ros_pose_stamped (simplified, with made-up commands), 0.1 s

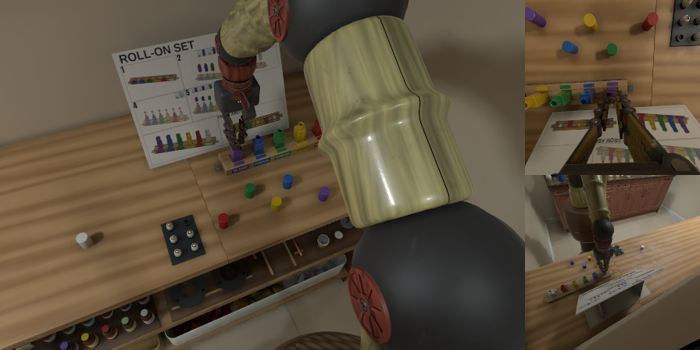R 563 392 105, -1 1 -100, -67 74 1, 13. Base. Camera 11 172 796, 55 14 -82, 33 -94 6
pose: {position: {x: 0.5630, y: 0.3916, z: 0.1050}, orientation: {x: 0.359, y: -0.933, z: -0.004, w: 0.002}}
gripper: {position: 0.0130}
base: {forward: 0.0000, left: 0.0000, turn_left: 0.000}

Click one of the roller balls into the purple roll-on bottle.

pose: {position: {x: 0.5624, y: 0.3915, z: 0.1080}, orientation: {x: 0.359, y: -0.933, z: -0.003, w: 0.002}}
gripper: {position: 0.0071}
base: {forward: 0.0001, left: 0.0000, turn_left: 0.000}
